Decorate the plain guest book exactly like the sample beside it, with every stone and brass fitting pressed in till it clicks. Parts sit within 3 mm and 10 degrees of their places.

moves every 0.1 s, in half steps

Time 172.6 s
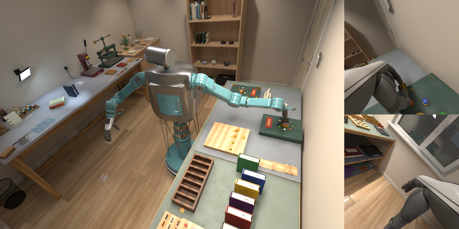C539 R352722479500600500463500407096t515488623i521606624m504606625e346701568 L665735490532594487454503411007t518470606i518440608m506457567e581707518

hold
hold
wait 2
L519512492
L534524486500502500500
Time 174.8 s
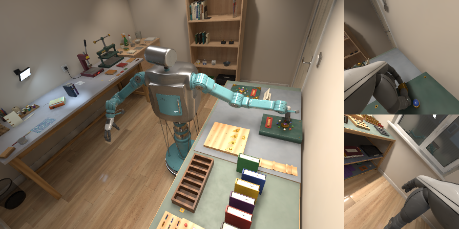C539 R352722479500600500463500407096t515488623i521606624m504606625e346701568 L670740488532594487453503412007t518470606i518440608m506457567e582704514

L500500502
L500504502
L500508500
L500510500
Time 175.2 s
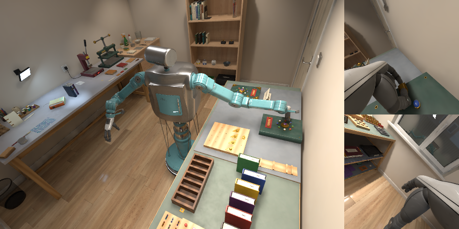C539 R352722479500600500463500407096t515488623i521606624m504606625e346701568 L670740488532594487453503412007t518470606i518440608m506457567e582704514

L500508500
hold
hold
hold
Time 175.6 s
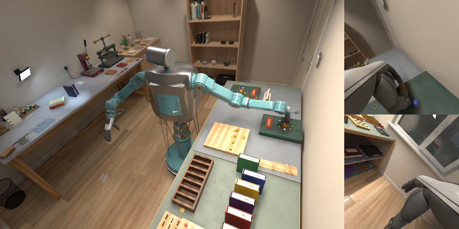C539 R352722479500600500463500407096t515488623i521606624m504606625e346701568 L670741488532594487453503412007t518470606i518440608m506457567e582704514

L498502500i500502500
Lt500501500i500501500
Li500499500
L500500500t500502500i500498499
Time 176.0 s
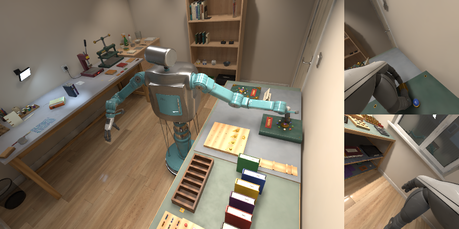C539 R352722479500600500463500407096t515488623i521606624m504606625e346701568 L670742488532594487453503412009t518471606i518439608m506457567e582705514

L500496500t500503500i500497500
L500490500t500503500i500497500
L500480498t499503500i499494500m500500503
L495470497500502500500m500500505
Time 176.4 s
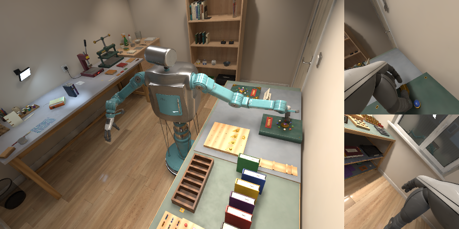C539 R352722479500600500463500407096t515488623i521606624m504606625e346701568 L669739488532594487453503412015t518474606i518433608m506457569e582704514

L477466489503512503500m500500505
L454470480504526507500m500500504
L428476465507542511500e479528544
L407484454509554512500e474530549
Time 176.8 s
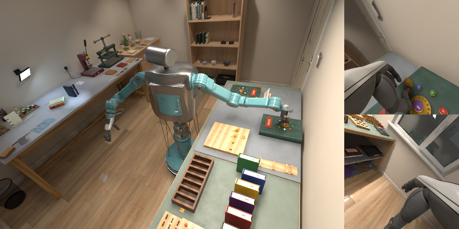C539 R352722479500600500463500407096t515488623i521606624m504606625e346702568 L658733483524596484434504425016t517475606i517431608m506457574e580708519

L396492448513560513500e472528547
L393498446515562511500e476522540
L395500446515564511500e479516535
L393502446515562511500e486510528
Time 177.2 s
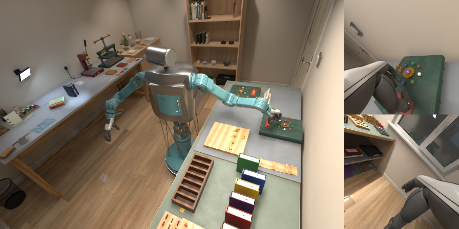C539 R352722479500600500463500407096t515488623i521606624m504606625e346702568 L635732472510599487408505462016t517475606i517431608m506457574e575713528

L393500445516562509500e490504521
L393502445518562506500e497500515
L392500443517562504500e502496508
L391502443517562502500e506494501
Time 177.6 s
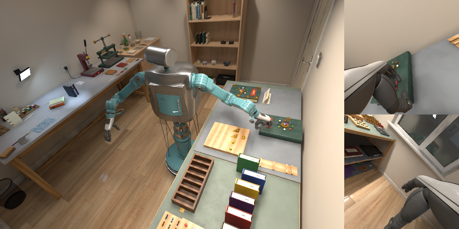C539 R352722479500600500463500407096t515488623i521606624m504606625e346701568 L612732462504600497400504506016t517475606i517431608m506457574e574713532

L391500443516562500500e513490493
L391500443518562498500
L389500445518562496500
L389502443515562494500
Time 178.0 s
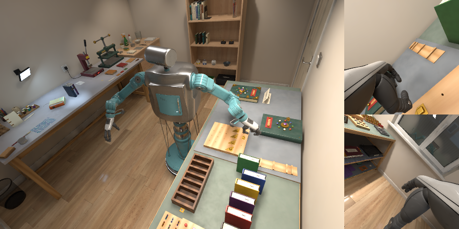C539 R352722479500600500463500407096t515488623i521606624m504606625e346702568 L588732451508599507413504549016t517475606i517431608m506457574e577710528

L389502443515562493500
L389502443512564491500e524474443
L389510445512564489500
L396522450509562488500
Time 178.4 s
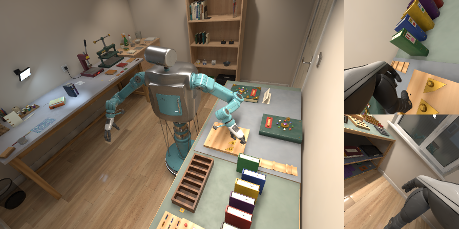C539 R352722479500600500463500407096t515488623i521606624m504606625e346701568 L566733441521597510444504582016t517475606i517431608m506457574e581706517

L424534464509562488500
L454542480508560488500
L480536492506550488500
L493522497502536491500e516476517
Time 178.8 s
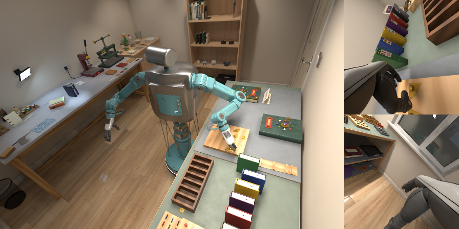C539 R352722479500600500463500407096t515488623i521606624m504606625e346702568 L557741437533594504479503598016t517475606i517431608m506457574e584702514

L498510498501520496500
hold
hold
hold
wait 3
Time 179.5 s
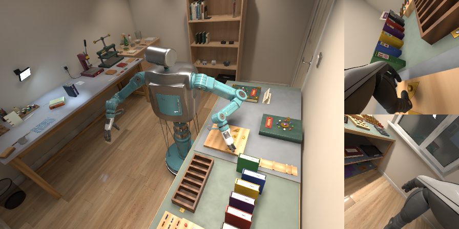C539 R352722479500600500463500407096t515488623i521606624m504606625e346701568 L557741437534594502485503599016t517475606i517431608m506457574e586699515

L499512504t500495500i500505500
L499522506
L499526504i501505500
L500522502i501505500
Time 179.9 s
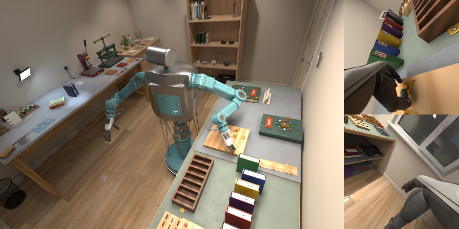C539 R352722479500600500463500407096t515488623i521606624m504606625e346701568 L557745438534594503485503599010t517471606i518436608m506457574e585701516

L500514500i501505500
Lt500498500i500505500
Lt500497500i500505500
Lt500496500i500503500
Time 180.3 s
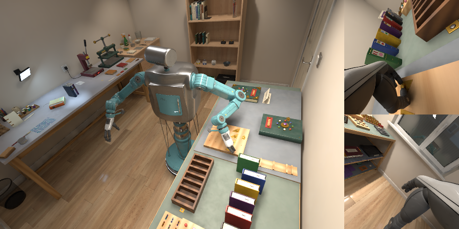C539 R352722479500600500463500407096t515488623i521606624m504606625e346701568 L557746438534594502485503599004t517468607i518441608m507457574e585701516

Lt501500499
Lt501499499i501502498m500500497
hold
Lt500497499i500504498m500500497
Li500503499m500500497
Lt500499499m500500497
hold
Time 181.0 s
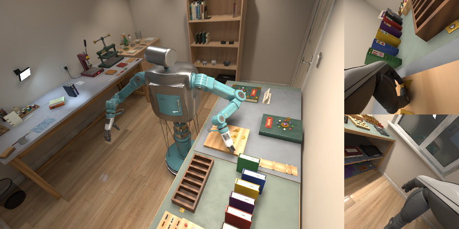C539 R352722479500600500463500407096t515488623i521606624m504606625e346701568 L557747438534594503485503599004t517467606i518441608m507457569e585701517

Lt500499500
hold
L500500500
L500498500
L502494500
L502490500
L500484500
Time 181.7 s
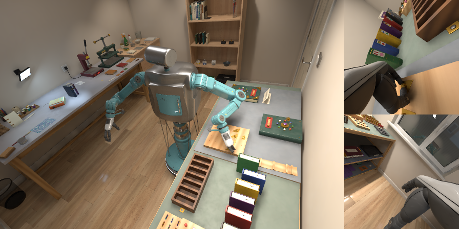C539 R352722479500600500463500407096t515488623i521606624m504606625e346701568 L557745438534594503485503599003t517467607i518442608m507457568e585701517

L500474500
L506466501
L518458500
L544458502
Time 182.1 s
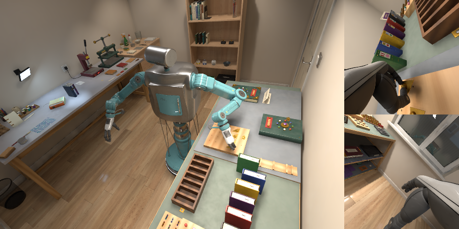C539 R352722479500600500463500407096t515488623i521606624m504606625e346701568 L559739438534594502485503599003t517467607i518442608m507457568e586699517

L579462506
L607472510e507480566
L618484512e503482565
L619494510e498488556
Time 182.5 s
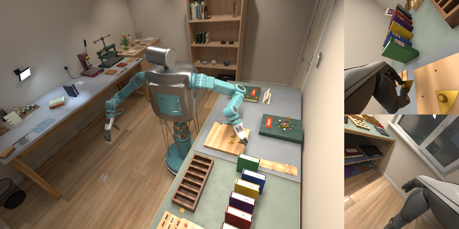C539 R352722479500600500463500407096t515488623i521606624m504606625e346701568 L579732439534594503485503599003t517467607i518442608m507457568e587695528

L619500510e500486543
L619500510t500498499i501504499
L619498510t500498498m500499499
L619498510e495506507
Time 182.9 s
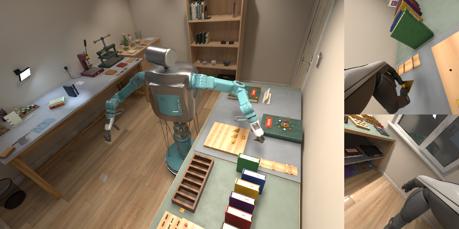C539 R352722479500600500463500407096t515488623i521606624m504606625e346701568 L604732440534594502485503599003t517467607i519442608m507456568e588692535

L617500510e497508497
L617502510
L619500510500502498500
L619500510
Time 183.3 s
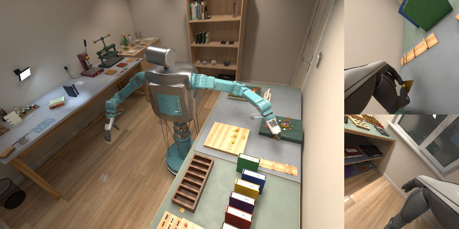C539 R352722479500600500463500407096t515488623i521606624m504606625e346701568 L629732442534594502485503599004t517467607i519442609m507456567e589691533

L617500510
L617500510
L619500510
L604506507
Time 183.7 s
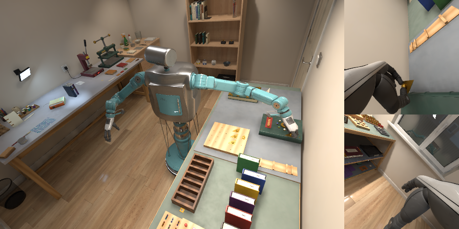C539 R352722479500600500463500407096t515488623i521606624m504606625e346701568 L654732444534594502485504599004t517467607i519442609m507456567e592686522

L579512504
L548514503
L525512502
L511508502
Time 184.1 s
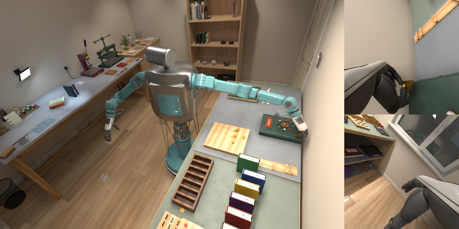C539 R352722479500600500463500407096t515488623i521606624m504606625e346701568 L666735444534594502485504599004t517467607i519442609m507456567e592683510

hold
hold
hold
hold
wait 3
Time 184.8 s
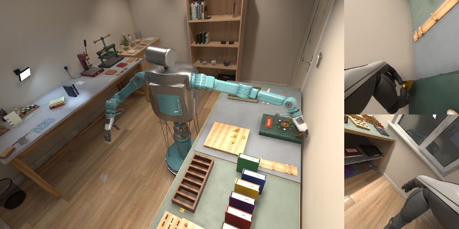C539 R352722479500600500463500407096t515488623i521606624m504606625e346701568 L667735444535594502485503599004t517467607i519442609m507456567e592683510

L502510500511490504500
L504518499522480505500
L506516499517484504500
L502514502
